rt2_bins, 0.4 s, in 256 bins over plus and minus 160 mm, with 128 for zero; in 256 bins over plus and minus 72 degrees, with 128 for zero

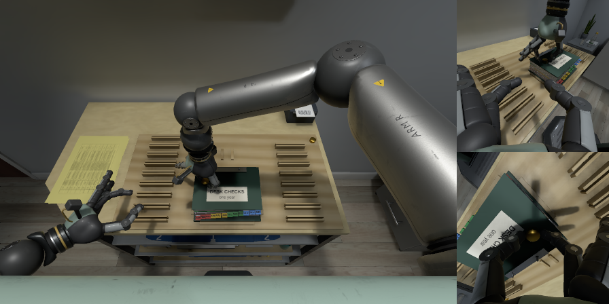R 449 78 98, 0 1 -100, 64 77 1, 24, tips 0 -22 145, 23 102 129, 0 20 147, -23 100 132. L 348 263 172, 66 -69 -30, -72 -69 0, 38, tips 0 29 144, 23 -101 130, 0 -27 147, -23 -102 129. Base. Head 0 55. Camera 126 3 723, 57 0 -82, 0 -100 0

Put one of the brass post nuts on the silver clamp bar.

0 128 128 128 128 128 128 245 128 137 125 128 123 131 128 114 122 128 123 132 128 128 128 128 128 128 179 128 128 128 128 128 128 128 128 128 128 128 128 128 128 128 128 128
